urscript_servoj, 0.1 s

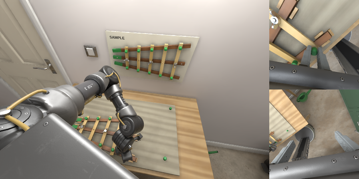R joints -29 140 46 109 -77 41 146, 453 -358 539, 0 0 -100, 0 -100 0, 110. L joints 67 22 -125 127 -66 -43 -28, 257 190 56, 0 0 -100, -64 -77 0, 17. Torso joints 925. Base. Head 33 47. Camera 117 43 781, 58 37 -73, 54 -84 0
servoj([-0.5113, 2.4445, 0.7956, 1.9085, -1.3491, 0.7077, 2.5497]) # right
rq_move(0) # right
servoj([1.1626, 0.3829, -2.1785, 2.2114, -1.1482, -0.7518, -0.4813]) # left
rq_move(216) # left
set_torso([0.925])
set_base([0.000, 0.000, 0.0000])
set_head([0.5715, 0.8128])

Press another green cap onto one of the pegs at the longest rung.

servoj([1.1446, 0.3912, -2.1767, 2.1872, -1.1298, -0.7583, -0.5177]) # left
rq_move(255) # left
set_base([0.000, 0.000, 0.0001])
